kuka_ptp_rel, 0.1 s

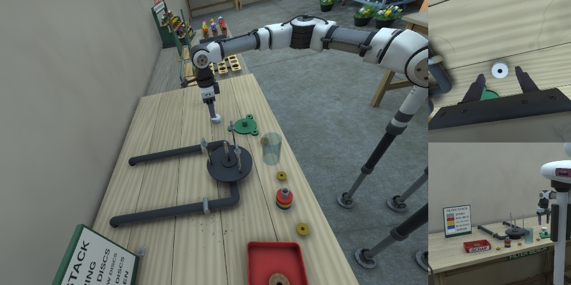R joints 46 95 -91 69 95 -91 11, 861 -121 64, 1 0 -100, 22 -98 0, 66. Torso joints 568. Base. Camera 673 526 534, 23 -68 -70, -97 -14 -19

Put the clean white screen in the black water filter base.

PTP_REL {A1 -0.03, A2 0.12, A3 -0.38, A4 -0.02, A5 0.27, A6 0.28, A7 -0.03}
